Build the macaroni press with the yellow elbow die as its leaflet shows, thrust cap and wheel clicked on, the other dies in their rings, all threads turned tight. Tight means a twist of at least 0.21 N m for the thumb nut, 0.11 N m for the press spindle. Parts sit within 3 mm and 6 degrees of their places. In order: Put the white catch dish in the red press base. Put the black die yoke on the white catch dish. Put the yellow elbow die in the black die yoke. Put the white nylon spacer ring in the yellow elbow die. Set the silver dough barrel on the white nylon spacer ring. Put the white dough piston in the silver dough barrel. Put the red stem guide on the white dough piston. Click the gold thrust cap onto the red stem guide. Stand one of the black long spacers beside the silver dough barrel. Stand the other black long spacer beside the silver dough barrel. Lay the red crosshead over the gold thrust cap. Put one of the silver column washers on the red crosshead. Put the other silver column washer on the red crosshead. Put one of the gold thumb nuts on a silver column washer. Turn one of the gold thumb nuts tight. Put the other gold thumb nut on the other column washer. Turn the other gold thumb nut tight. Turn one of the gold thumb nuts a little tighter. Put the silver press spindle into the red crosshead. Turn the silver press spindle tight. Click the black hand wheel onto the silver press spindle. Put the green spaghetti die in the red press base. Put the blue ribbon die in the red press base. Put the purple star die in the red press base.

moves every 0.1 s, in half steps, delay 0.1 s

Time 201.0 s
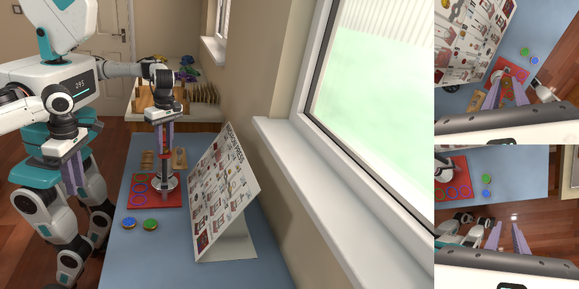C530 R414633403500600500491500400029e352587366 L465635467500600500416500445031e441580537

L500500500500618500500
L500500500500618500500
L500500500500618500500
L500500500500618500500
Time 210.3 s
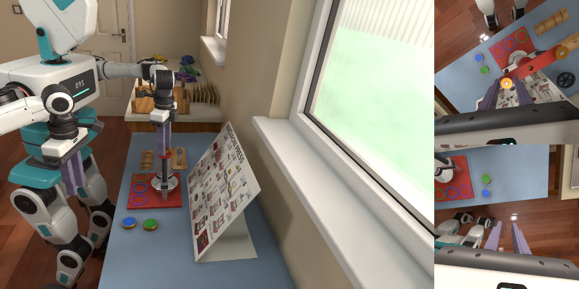C530 R414633403500600500491500400029e352587366 L465636467500600500501500600040e441581537

L500500500500392500500
L500500500500390500500
L500500500500390500500
L500500500500392500500
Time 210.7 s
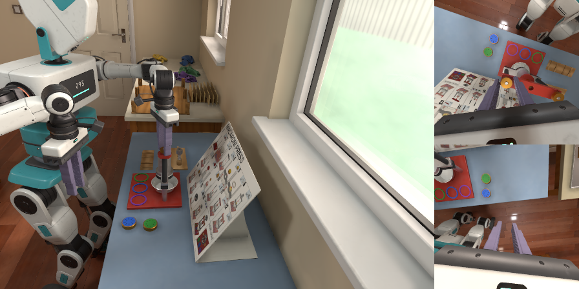C530 R414633403500600500491500400029e352587366 L465636467500600500427500568040e441582537

L500500500500392500500
L500500500499390498500
L500500500499390498500
L500498500500392500500
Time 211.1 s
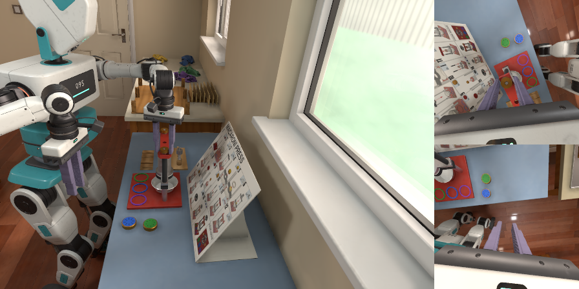C530 R414633403500600500491500400029e352587366 L465636467500600500400500491040e441581537

L502500499500392500500
L502500499500390500500
L500500500500390500500
L500500500500392500500
